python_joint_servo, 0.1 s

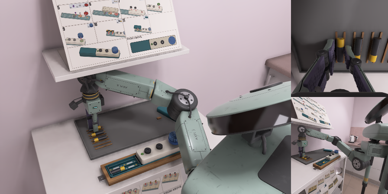R joints 45 110 -79 80 -72 104 -30, 777 -24 890, 0 0 -100, -94 35 0, 18. Torso joints 495. Base. Camera 38 475 1611, 56 -62 -55, -73 -68 1
arm.servo_j([0.794, 1.912, -1.376, 1.403, -1.257, 1.811, -0.531])
arm.gripper.move(0.018)
torso.move(0.495)
base.move(0.000, 0.000, 0.000)

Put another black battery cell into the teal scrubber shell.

arm.gripper.move(0.009)
